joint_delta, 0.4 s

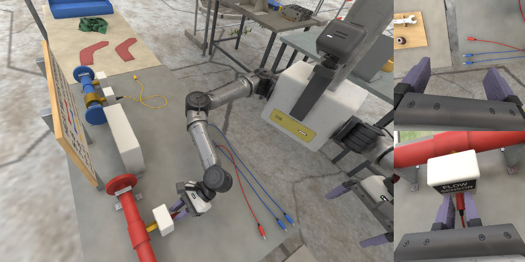R joints 88 16 -90 79 -145 79 83, 720 -65 78, 79 -19 -59, -24 -97 0, 20. L joints 115 56 -78 110 -78 94 28, 479 257 288, 37 -17 -91, -49 -87 -3, 94. Torso joints 178. Base. Camera 847 81 710, -50 -42 -76, -72 69 8

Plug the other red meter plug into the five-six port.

R546525506621540551510509 L502499501498502502500500 T498 B500500500
